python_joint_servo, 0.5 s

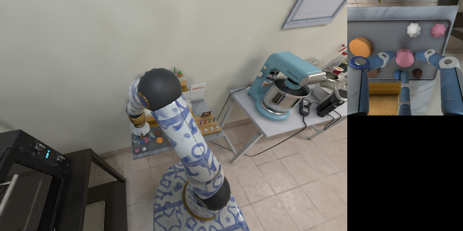R joints -31 31 -3 114 2 35 -33, 425 203 35, -1 0 -100, 50 87 -1, 45, tips 0 -30 147, 26 15 146, -27 15 147. Torso joints 525. Base. Head -14 51. Camera 14 132 723, 61 -16 -78, -25 -97 0
arm.servo_j([-0.547, 0.548, -0.047, 1.994, 0.043, 0.607, -0.581])
arm.gripper.move(0.045)
arm.move_thumb(0.000, -0.030, 0.147)
arm.move_index(0.026, 0.015, 0.146)
arm.move_middle(-0.027, 0.015, 0.147)
torso.move(0.525)
base.move(0.000, 0.000, 0.000)
head.move(-0.251, 0.892)

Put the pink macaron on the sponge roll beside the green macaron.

arm.servo_j([-0.545, 0.574, -0.044, 1.998, 0.044, 0.575, -0.581])
arm.gripper.move(0.044)
arm.move_thumb(0.000, -0.029, 0.147)
arm.move_middle(-0.025, 0.014, 0.147)
head.move(-0.248, 0.891)
